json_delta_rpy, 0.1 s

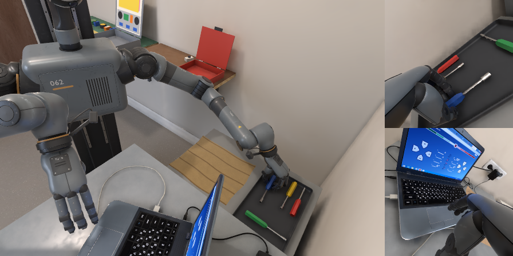R 500 -69 266, 0 0 -100, 100 0 0, 96, tips 17 -13 122, 29 106 123, 6 107 125, -18 107 121. L 558 564 21, -1 -1 -100, -91 -41 1, 20, tips 17 -27 123, 25 -65 126, 6 -62 124, -13 -40 67. Base. Camera 862 -8 753, -65 39 -65, 47 88 6

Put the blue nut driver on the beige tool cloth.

{"left": {"grip": 0.16, "index": {"index_x": -0.1, "index_y": 1.5, "index_z": -0.2}}}
